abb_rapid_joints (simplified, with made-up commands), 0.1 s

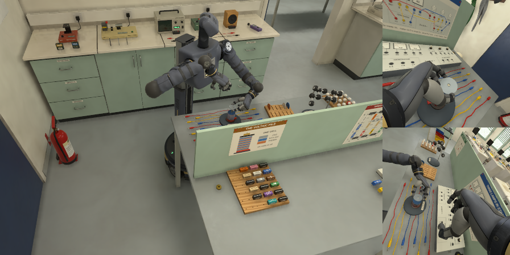R joints 133 76 -93 132 -67 76 -150, 358 -210 349, -6 9 -99, 84 54 0, 40, tips 15 9 116, 15 85 117, 7 43 74, -10 40 66, -22 39 60. L joints 34 26 -42 109 89 -65 25, 386 -53 131, -62 -58 -53, -68 73 0, 29, tips 15 -17 124, 15 -76 126, 6 -45 65, -10 -42 58, -22 -41 53. Torso joints 712. Base. Camera 1008 -1283 1238, -45 56 -70, 76 65 3
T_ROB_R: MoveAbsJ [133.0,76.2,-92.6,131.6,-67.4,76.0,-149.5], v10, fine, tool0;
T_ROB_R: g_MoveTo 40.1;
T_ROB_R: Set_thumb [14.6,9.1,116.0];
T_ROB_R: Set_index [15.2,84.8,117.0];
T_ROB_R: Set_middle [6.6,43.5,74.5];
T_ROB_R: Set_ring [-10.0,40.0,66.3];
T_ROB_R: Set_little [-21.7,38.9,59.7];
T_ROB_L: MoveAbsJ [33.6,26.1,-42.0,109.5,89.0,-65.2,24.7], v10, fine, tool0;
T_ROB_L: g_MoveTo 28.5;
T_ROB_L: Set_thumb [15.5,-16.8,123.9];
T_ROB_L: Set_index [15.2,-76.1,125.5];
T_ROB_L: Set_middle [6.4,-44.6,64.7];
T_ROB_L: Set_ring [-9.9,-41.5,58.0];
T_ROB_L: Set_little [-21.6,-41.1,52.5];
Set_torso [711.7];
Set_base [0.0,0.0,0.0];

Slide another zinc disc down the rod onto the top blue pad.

T_ROB_R: MoveAbsJ [133.0,76.2,-92.6,131.6,-67.5,76.0,-149.5], v10, fine, tool0;
T_ROB_R: Set_thumb [14.7,9.1,116.0];
T_ROB_R: Set_index [15.1,85.5,117.5];
T_ROB_R: Set_middle [6.6,43.5,74.6];
T_ROB_R: Set_ring [-10.1,39.9,66.2];
T_ROB_R: Set_little [-21.3,39.3,59.3];
T_ROB_L: MoveAbsJ [34.0,26.2,-41.8,109.8,89.1,-65.4,25.3], v20, fine, tool0;
T_ROB_L: g_MoveTo 14.0;
T_ROB_L: Set_thumb [16.0,-23.0,123.3];
T_ROB_L: Set_index [15.8,-68.8,124.7];
T_ROB_L: Set_middle [6.4,-44.7,64.7];
T_ROB_L: Set_ring [-10.4,-41.1,58.6];
T_ROB_L: Set_little [-21.1,-40.7,52.7];
Set_base [-0.1,0.0,0.0];
